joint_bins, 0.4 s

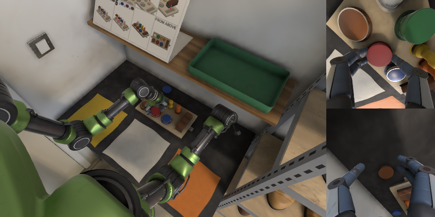R joints 6 23 84 -11 -68 -164, 668 -299 71, 0 0 -100, -93 36 0, 73, tips 0 -46 145, 12 45 146, -12 44 146. L joints -15 12 94 18 -71 153, 575 53 40, 0 0 -100, 75 -66 0, 49, tips 0 31 145, 12 -35 147, -12 -34 146. Torso joints 599. Base. Camera 131 -308 991, 43 30 -85, 59 -80 1

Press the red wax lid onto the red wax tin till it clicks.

128 128 128 128 128 128 149 128 128 128 128 128 128 128 128 128 128 128 129 128 127 128 68 128 129 129 128 128 128 128 127 128 128 128 128 128
